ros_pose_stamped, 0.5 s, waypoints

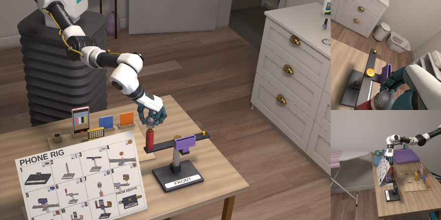R 592 -506 297, -1 0 -100, 88 47 -1, 29, tips 14 23 124, 23 67 125, 6 67 125, -11 43 56, -22 41 51. Base. Camera 1054 -1870 1373, -23 78 -58, 94 32 5
pose: {position: {x: 0.5919, y: -0.5056, z: 0.2971}, orientation: {x: -0.516, y: -0.856, z: 0.002, w: 0.004}}
gripper: {position: 0.0293}
thumb: {thumb_x: 0.0142, thumb_y: 0.0227, thumb_z: 0.1240}
index: {index_x: 0.0233, index_y: 0.0672, index_z: 0.1251}
middle: {middle_x: 0.0057, middle_y: 0.0667, middle_z: 0.1251}
ring: {ring_x: -0.0105, ring_y: 0.0425, ring_z: 0.0558}
little: {little_x: -0.0220, little_y: 0.0412, little_z: 0.0508}
base: {forward: 0.0000, left: 0.0000, turn_left: 0.000}

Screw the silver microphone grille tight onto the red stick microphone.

pose: {position: {x: 0.5915, y: -0.5065, z: 0.2809}, orientation: {x: -0.516, y: -0.856, z: -0.001, w: 0.001}}
gripper: {position: 0.0142}
thumb: {thumb_x: 0.0151, thumb_y: 0.0357, thumb_z: 0.1210}
index: {index_x: 0.0226, index_y: 0.0609, index_z: 0.1239}
middle: {middle_x: 0.0060, middle_y: 0.0612, middle_z: 0.1233}
ring: {ring_x: -0.0103, ring_y: 0.0423, ring_z: 0.0558}
little: {little_x: -0.0213, little_y: 0.0408, little_z: 0.0512}
base: {forward: -0.0001, left: 0.0001, turn_left: 0.000}
